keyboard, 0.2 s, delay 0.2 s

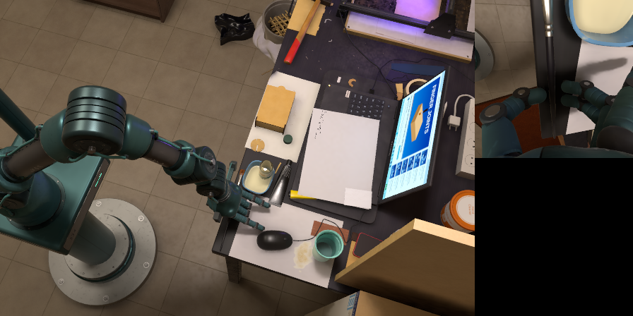R -21 1290 365, 19 98 -5, 94 -20 -26, 18, tips 0 -20 128, 35 101 131, 12 17 130, -12 17 130, -35 101 131. Camera 1296, 0 92 38, 100 0 0

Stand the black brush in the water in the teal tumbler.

> f1 x11 thumb 0 2 0 middle 0 -2 0 ring 0 -2 0
